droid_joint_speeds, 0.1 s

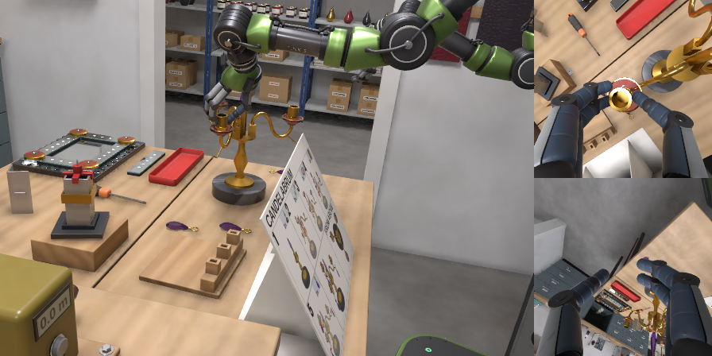R joints -19 -2 115 -38 -63 -125, 565 -138 315, 41 2 -91, -80 49 -35, 38, tips 0 -28 146, 12 27 146, -12 27 146. L joints 22 33 61 35 -103 41, 685 374 253, 40 1 -92, -39 -90 -18, 26, tips 0 21 145, 12 -23 147, -12 -21 147. Torso joints 833. Base. Camera 30 1324 602, 44 -81 -39, -86 -51 9

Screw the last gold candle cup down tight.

[0.00, 0.00, -0.01, 0.00, 0.00, 0.00, 0.70, 0.000, 0.000, 0.000, 0.000, 0.000, 0.000, 0.000, 0.000, 0.000, -0.23, -0.25, 0.41, -0.31, 0.97, 1.81, 0.79, 0.000, 0.000, 0.000, 0.000, 0.000, 0.000, 0.000, 0.000, 0.000, 0.000, 0.000, 0.000, 0.00]
